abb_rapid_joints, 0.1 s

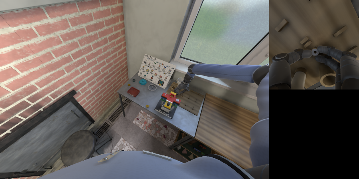R joints 81 47 -115 74 -58 2 17, 816 -502 800, 0 0 -100, -20 98 0, 11, tips 0 -17 157, 15 18 160, -15 15 159. Torso joints 860. Base. Head 2 50. Camera 135 -5 1671, 64 3 -77, 4 -100 0
MoveAbsJ [81.3,47.1,-115.3,73.6,-57.7,2.3,16.9], vmax, fine, tool0;
g_MoveTo 11.4;
Set_thumb [0.0,-17.5,157.4];
Set_index [15.2,18.3,160.1];
Set_middle [-15.2,14.6,159.1];
Set_torso [859.8];
Set_base [0.0,0.0,0.0];
Set_head [2.0,50.0];

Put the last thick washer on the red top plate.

MoveAbsJ [81.2,47.2,-115.3,73.6,-57.7,2.3,16.8], vmax, fine, tool0;
g_MoveTo 0.0;
Set_thumb [0.0,-14.5,156.4];
Set_index [15.2,12.3,158.1];
Set_middle [-15.2,12.6,158.1];
